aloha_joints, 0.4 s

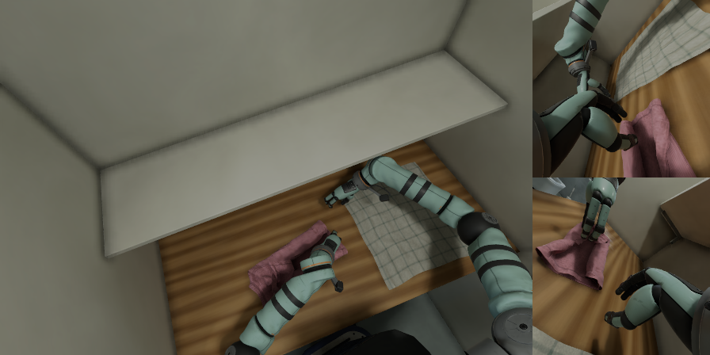R joints 47 47 -35 72 122 -76 -42, 555 -212 79, 6 17 -98, 25 95 18, 32, tips 13 17 104, 18 62 105, 3 62 105. L joints 51 16 -54 101 51 -78 33, 441 -101 87, 23 -2 -97, -45 89 -13, 33, tips 13 -17 104, 18 -62 106, 3 -62 105. Torso joints 280. Base. Camera 233 118 1003, 50 -15 -85, -46 -88 -11
[0.882, 0.278, -0.949, 1.768, 0.885, -1.361, 0.581, 0.40, 0.013, -0.017, 0.104, 0.018, -0.062, 0.106, 0.003, -0.062, 0.105, 0.828, 0.823, -0.614, 1.253, 2.133, -1.328, -0.736, 0.40, 0.013, 0.017, 0.104, 0.018, 0.062, 0.105, 0.003, 0.062, 0.105, 0.280, 0.000, 0.000, 0.000]

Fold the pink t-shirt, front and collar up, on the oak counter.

[0.928, 0.226, -1.021, 1.660, 0.935, -1.251, 0.395, 0.40, 0.013, -0.017, 0.104, 0.018, -0.062, 0.106, 0.003, -0.062, 0.105, 0.911, 0.741, -0.712, 1.228, 2.113, -1.441, -0.727, 0.41, 0.013, 0.017, 0.104, 0.018, 0.062, 0.105, 0.003, 0.062, 0.105, 0.280, 0.000, 0.000, 0.000]
